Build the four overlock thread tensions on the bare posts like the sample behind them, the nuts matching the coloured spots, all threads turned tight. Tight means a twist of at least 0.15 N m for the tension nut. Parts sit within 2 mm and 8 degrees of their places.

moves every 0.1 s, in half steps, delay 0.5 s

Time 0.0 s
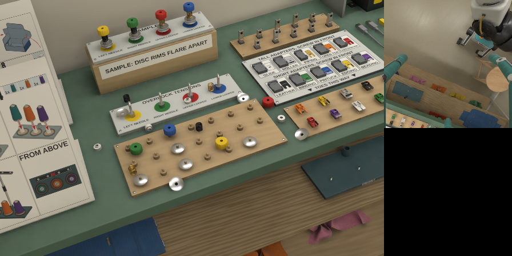C544 R599614331500600500404500473175t500404700i583548700m417548700e652584272

R498498498
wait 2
Re505496505
R498500498
Re508488501
Re508484501
Re510478499
Re512476500
Re512474500
Re512472498
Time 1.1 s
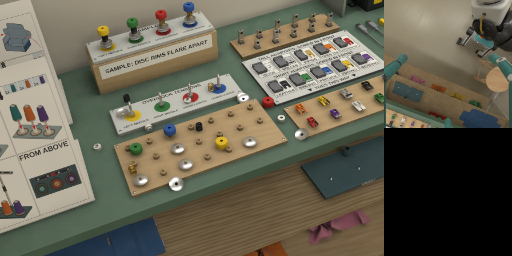C544 R599614331500600500404500473175t500404700i583548700m417548700e652583272

Re512470498
Re512466498
Re514462498
R498500498e515460496
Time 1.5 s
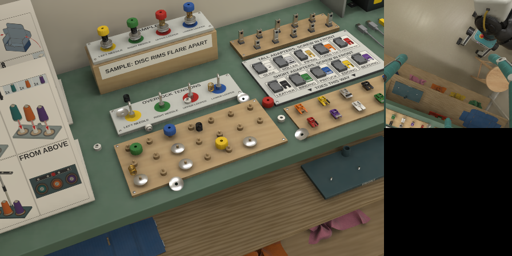C544 R599614331500600500404500473175t500404700i583548700m417548700e653580271

Re515456496
Re514454498
Re514452498
Re512450498
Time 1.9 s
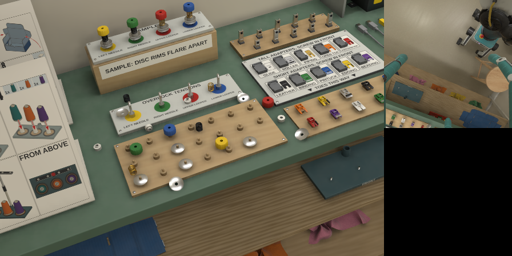C544 R599614331500600500404500473175t500404700i583548700m417548700e655574269

Re512450498
Re512450500
Re512450500
Re512450502
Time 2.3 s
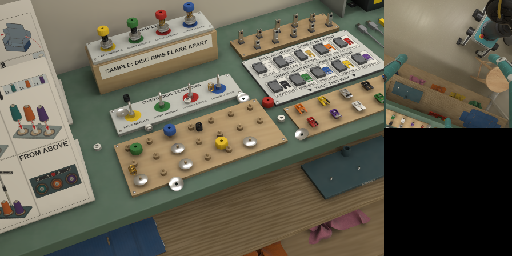C544 R599614331500600500404500473175t500404700i583548700m417548700e657567267

Re510450501
Re510452503
Re510452503
Re509452505
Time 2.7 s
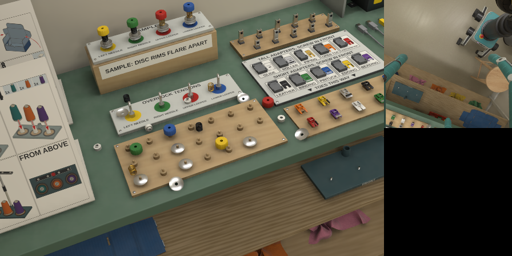C544 R599614331500600500404500473175t500404700i583548700m417548700e658557266

Re507452505
Re507454505
Re507456507
Re507456507
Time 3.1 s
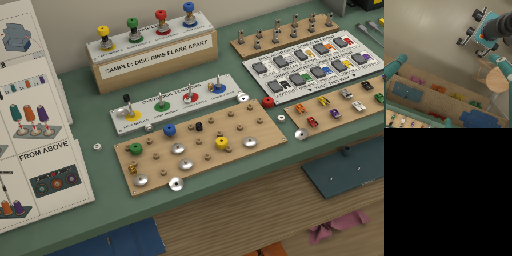C544 R599615331500600500404500473175t500404700i583548700m417548700e659548266

R498496498e507456509
Re507456509
Re507456511
Re505456511
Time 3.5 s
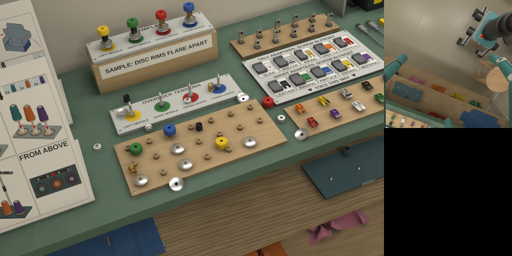C544 R599615331500600500404500473175t500404700i583548700m417548700e660539266

Re505456511
R499496496e504458513
Re506458513
Re506458515
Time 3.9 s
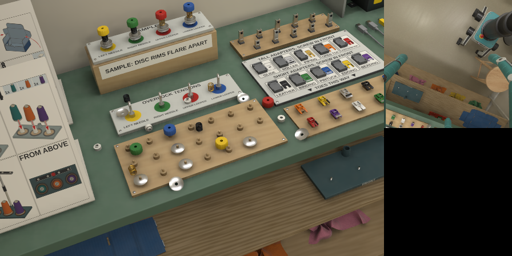C544 R599614331500600500404500473175t500404700i583548700m417548700e660531267

Re504462515
Re504468513
Re505476511
Re505480509
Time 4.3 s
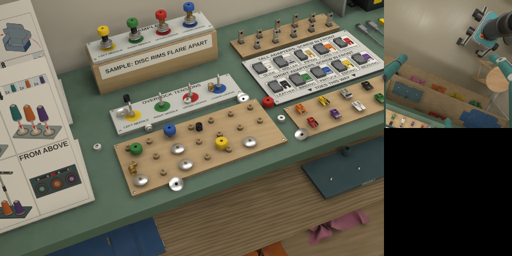C544 R599614331500600500404500473175t500404700i583548700m417548700e660523269

Re505482509
hold
Re505488507
R499496496
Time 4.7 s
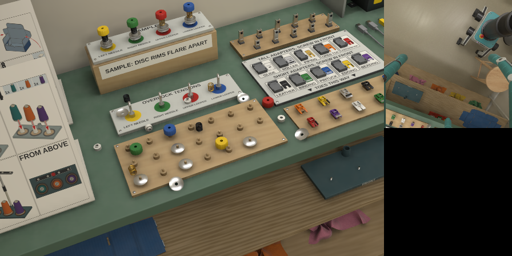C544 R599614331500600500404500473175t500404700i583548700m417548700e660515271

R499494496
Re506498503
hold
hold
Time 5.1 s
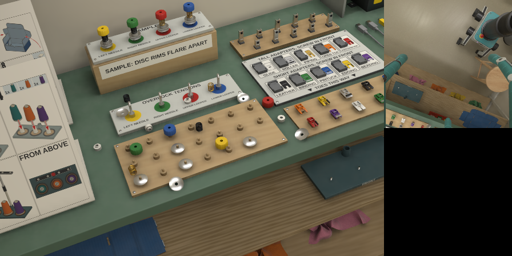C544 R599614331500600500404500473175t500404700i583548700m417548700e659512273

hold
hold
B500499501
B501498506
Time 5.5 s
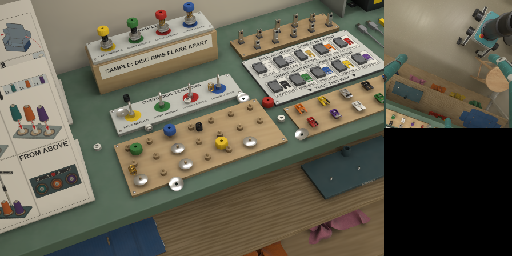C544 R599614331500600500404500473175t500404700i583548700m417548700e659510273

B501495512
B502492520
B503489527
B504487533
B505484539
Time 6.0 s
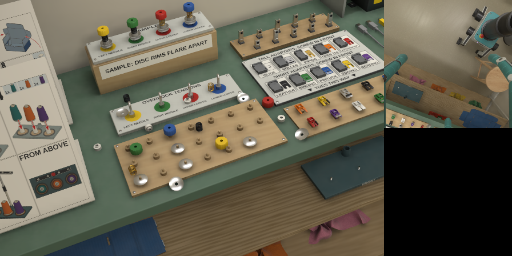C544 R598614331500600500404500472175t500404700i583548700m417548700e659510274

R498498498 B506482546
B506480552
B507478557
B508476562
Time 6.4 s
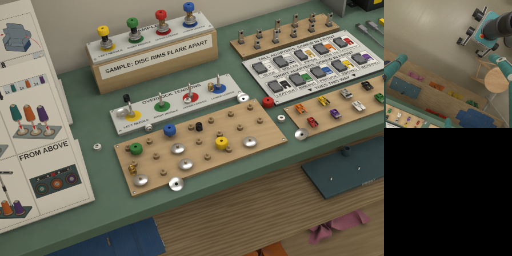C544 R594614335500600500406500466175t500404700i583548700m417548700e659510281

B509474567
B509472571
B509471574
B510470577
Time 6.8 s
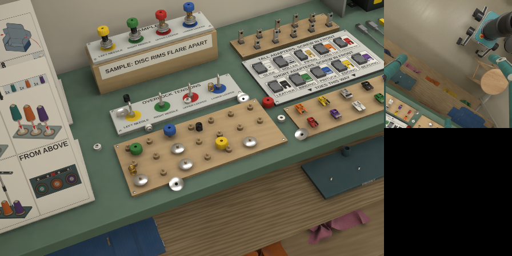C544 R584614344500600500412500453175t500404700i583548700m417548700e656510298

B511469580
B511468582
B511467584
B511467585
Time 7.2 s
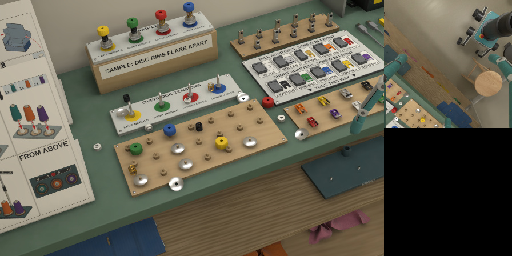C544 R567614353500600500423500436175t500404700i583548700m417548700e648510322

B512467584
B512468584
B511468583
B510468581
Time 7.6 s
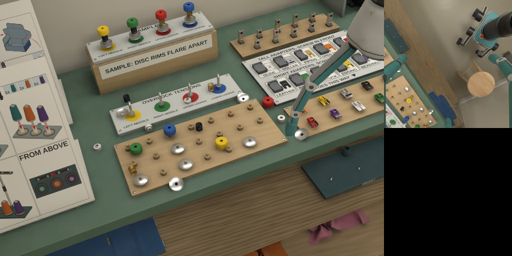C544 R546614359500600500441500419175t500404700i583548700m417548700e632510348

B510469579
B510470576
B510472573
B509473569
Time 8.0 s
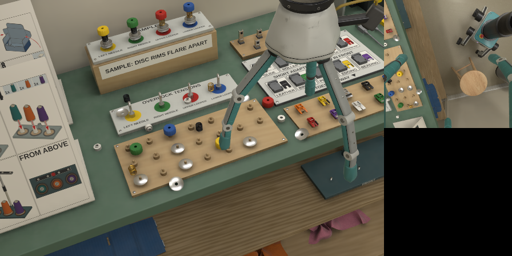C544 R523614360500600500464500407175t500404700i583548700m417548700e609510370

B508475565
B508476561
B507478555
B506481549
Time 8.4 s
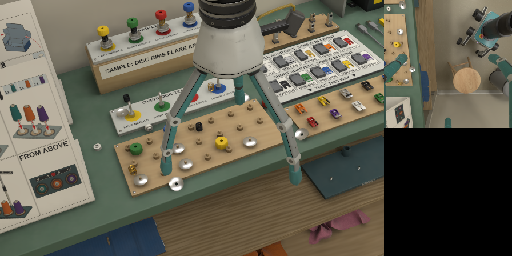C544 R502614355500600500487500401175t500404700i583548700m417548700e582509386

B505483543
B505485537
B504488531
B502491524
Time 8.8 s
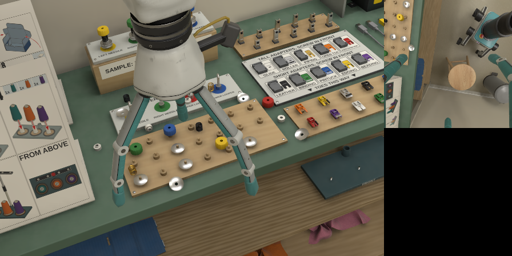C544 R486614347500600500506500400175t500404700i583548700m417548700e558509393

B501494517
B501496510
hold
hold
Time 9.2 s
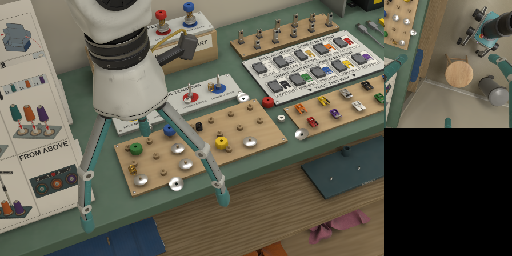C544 R477614341500600500519500402175t500404700i583548700m417548700e541509395

hold
Rt500503502i499499501m501499501
Rt500536512i484492507m515491507
Rt500584514i453477514m545473514
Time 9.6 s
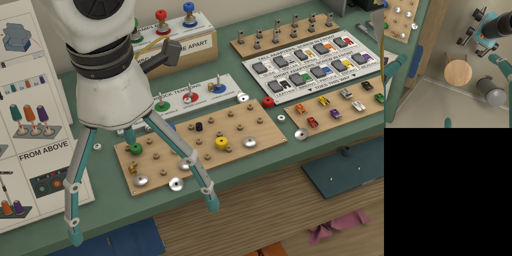C544 R474614338500600500523500403175t500404700i583548700m417548700e534509395

Rt500621496i424463511m573457511
Rt500630461i434468505m563463505
Rt500582462m538478499
Rt500533479i486493498m512493499
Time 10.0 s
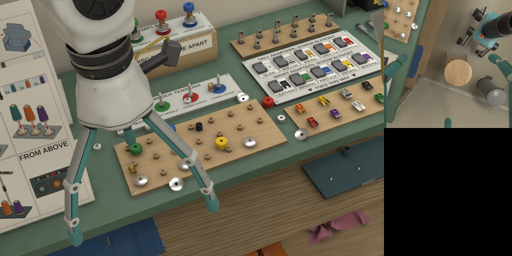C544 R474614338500600500523500403175t500407701i582547700m418547700e534509396

Rt500506495i494497498m505497499
Rt500490507i494495493m503500494
Rt500467518i502496476m500503475
Rt500444521i511499450m496507450
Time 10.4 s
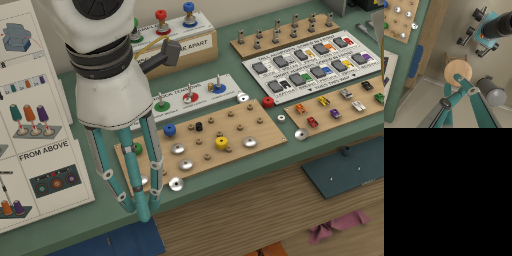C544 R474614338500600500523500403041t500559688i506510714m491504714e534510396

Rt500444514i515502448m487512444
Rt500462505i512502464m485513464
Rt500471508i503503483m492510482
Rt500490501i504501494m497504495
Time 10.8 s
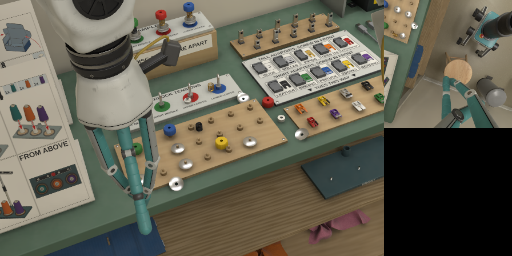C544 R474614338500600500523500403040t500567682i497507709m500495709e534510396

Rt500497500i502500495
R505500507500498500500
R508506533500490500500e501544557
R512516564500482500500e506576596
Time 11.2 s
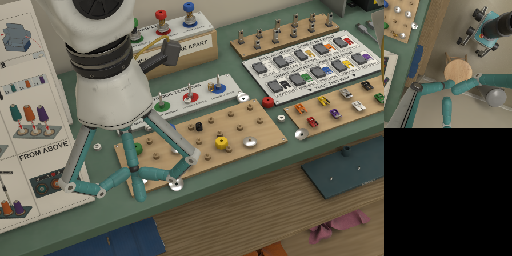C544 R474614338500600500523500403008t500505699i511508652m488506648e534510396

R514532595500476500500e520596613
R518544613500472500500e537598609
R521552620502470500500e550598601
R523554618502468500500e557598592
